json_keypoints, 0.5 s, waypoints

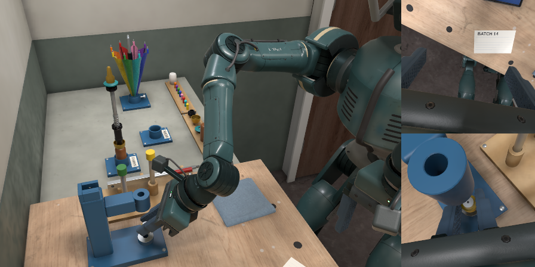R 637 -133 861, 54 -45 -72, -65 -76 -1, 20. L 443 224 1030, 0 0 -100, 0 -100 0, 110. Base. Camera 824 343 1440, -46 -68 -57, -83 55 1
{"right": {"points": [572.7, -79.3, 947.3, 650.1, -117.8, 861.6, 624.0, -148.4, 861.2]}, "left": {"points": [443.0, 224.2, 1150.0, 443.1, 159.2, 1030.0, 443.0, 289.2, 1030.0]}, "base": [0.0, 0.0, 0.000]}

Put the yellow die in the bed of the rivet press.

{"right": {"points": [574.4, -80.4, 943.2, 648.8, -122.5, 857.6, 628.7, -146.0, 857.2]}, "left": {"points": [442.9, 224.3, 1150.1, 443.0, 159.2, 1030.1, 443.0, 289.2, 1030.0]}, "base": [-0.3, 0.3, 0.000]}
